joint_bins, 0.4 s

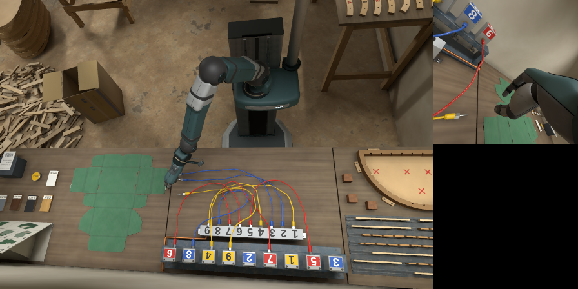R joints 43 35 114 -24 -12, 511 -406 167, 14 -29 -94, 80 -52 28, 12, tips 15 27 125, 15 66 125, 7 43 74. Torso joints 700. Base. Camera 811 -19 1388, -37 -14 -92, -2 99 -14

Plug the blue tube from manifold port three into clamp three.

131 131 143 105 69 34 128 128 128 128 128 128 128 128 128 128 128 128 128
